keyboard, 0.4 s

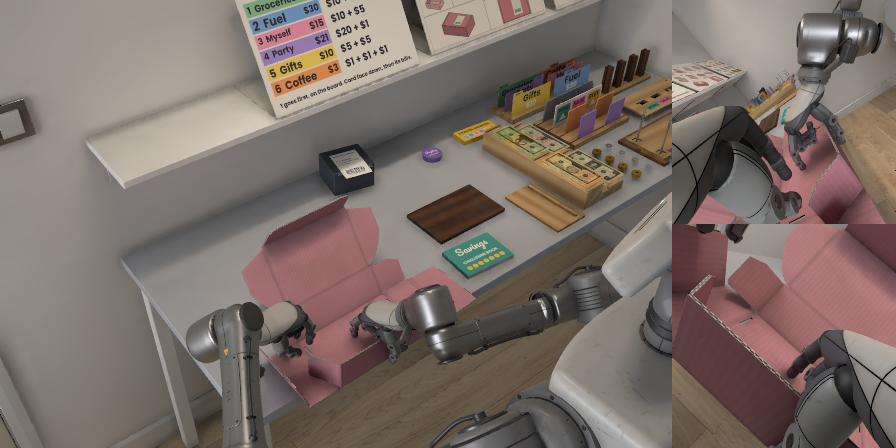R 47 1188 1036, -8 100 6, -74 -10 67, 55, tips 11 5 134, 16 105 134, 7 47 80, -11 44 71. L -96 1087 957, 27 93 26, -68 37 -63, 6, tips 16 -34 134, 17 -66 135, 7 -47 80, -11 -44 71. Base. Camera 1198, -2 63 77, 100 3 0

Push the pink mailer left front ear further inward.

R> x15 L> d8 f16 s28 k5 j5
